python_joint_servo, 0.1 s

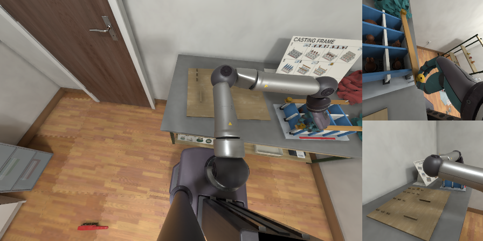R joints -8 75 -96 99 55 62 34, 334 -406 121, 1 1 -100, -54 -84 -1, 19, tips 15 30 125, 24 64 126, 5 64 125, -10 43 56, -22 42 51. Torso joints 607. Base. Camera 4 162 671, 44 6 -90, 14 -99 0
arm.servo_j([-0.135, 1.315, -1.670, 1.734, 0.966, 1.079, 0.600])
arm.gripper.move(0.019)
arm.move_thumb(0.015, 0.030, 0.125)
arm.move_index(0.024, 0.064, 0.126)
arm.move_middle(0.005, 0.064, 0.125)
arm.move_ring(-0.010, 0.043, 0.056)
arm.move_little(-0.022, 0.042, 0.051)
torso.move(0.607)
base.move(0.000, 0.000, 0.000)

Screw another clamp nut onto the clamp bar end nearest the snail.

arm.servo_j([0.018, 1.437, -1.730, 1.461, 0.844, 1.532, 1.229])
arm.gripper.move(0.005)
arm.move_thumb(0.017, 0.041, 0.121)
arm.move_index(0.023, 0.056, 0.123)
arm.move_middle(0.006, 0.058, 0.123)
arm.move_little(-0.021, 0.042, 0.051)
